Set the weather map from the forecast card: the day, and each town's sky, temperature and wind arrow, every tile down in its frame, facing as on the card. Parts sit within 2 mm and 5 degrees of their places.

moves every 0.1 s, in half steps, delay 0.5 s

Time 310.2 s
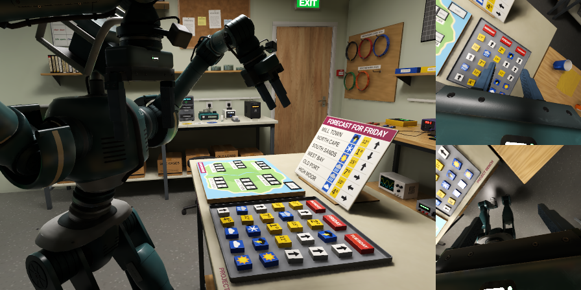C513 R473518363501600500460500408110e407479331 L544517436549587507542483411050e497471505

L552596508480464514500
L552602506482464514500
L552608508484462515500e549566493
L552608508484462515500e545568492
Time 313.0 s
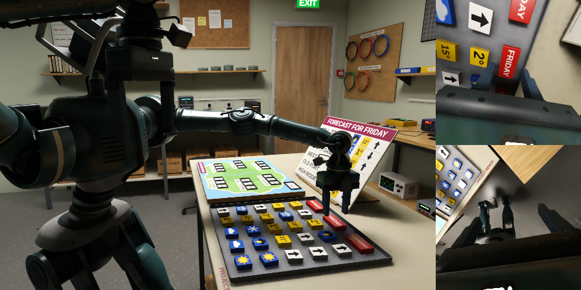C513 R473518363501600500460500408110e407479331 L588599442500600500599500514050e523531477

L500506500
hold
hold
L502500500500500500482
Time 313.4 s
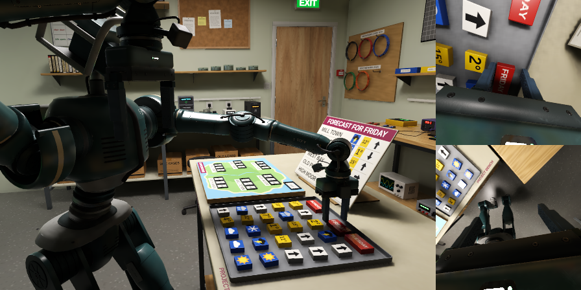C513 R473518363501600500460500408110e407479331 L588604443500600500599500515045e523534476

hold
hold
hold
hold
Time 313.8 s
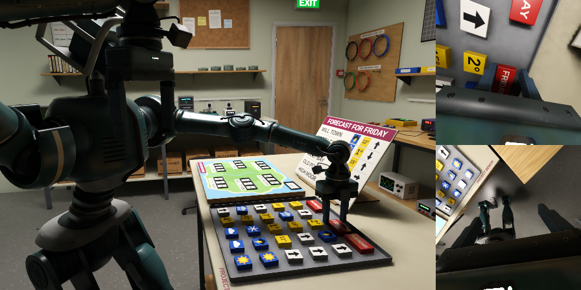C513 R473518363501600500460500408110e407479331 L588605442500600500599500515045e522535476

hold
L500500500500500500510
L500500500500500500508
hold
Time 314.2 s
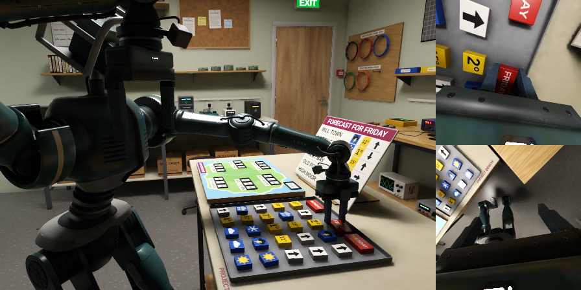C513 R473518363501600500460500408110e407479331 L588605442500600500599500515036e522536475

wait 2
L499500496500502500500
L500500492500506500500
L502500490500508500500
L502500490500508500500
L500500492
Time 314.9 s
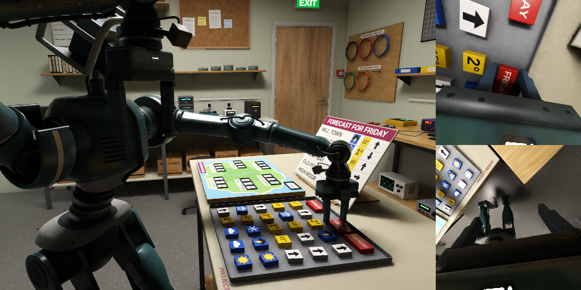C513 R473518363501600500460500408110e407479331 L588605442500600500599500515044e522536475

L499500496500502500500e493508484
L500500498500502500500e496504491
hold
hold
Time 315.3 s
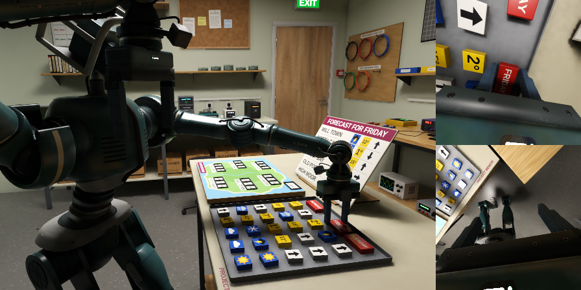C513 R473518363501600500460500408110e407479331 L589605441500600500599500511044e521537471

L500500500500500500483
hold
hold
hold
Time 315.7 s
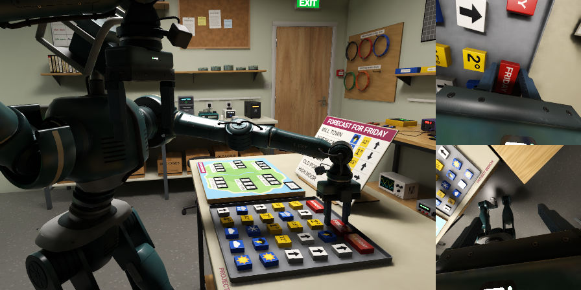C513 R473518363501600500460500408110e407479331 L589605440500600500600500508044e519539468

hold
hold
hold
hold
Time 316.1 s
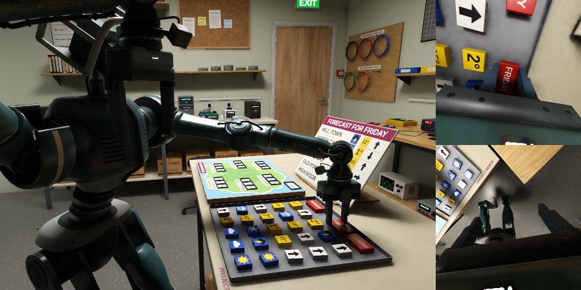C513 R473518363501600500460500408110e407479331 L589605440500600500600500508036e519539468

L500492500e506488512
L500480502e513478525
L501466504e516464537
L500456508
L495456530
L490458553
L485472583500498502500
